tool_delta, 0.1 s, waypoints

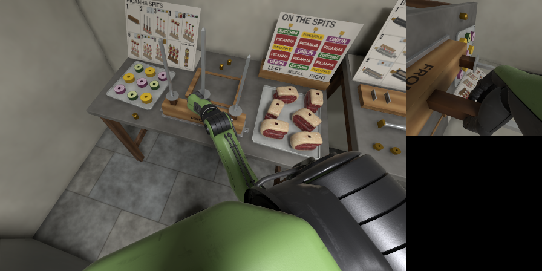R -2 559 494, 28 43 86, -95 -1 31, 20, tips 17 28 124, 25 63 126, 6 63 125, -10 43 56. Base. Camera 712, 0 87 50, 100 0 0

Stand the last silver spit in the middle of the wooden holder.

R511500505500500500486t500528489i497486495m499486494r500499500 B500500500
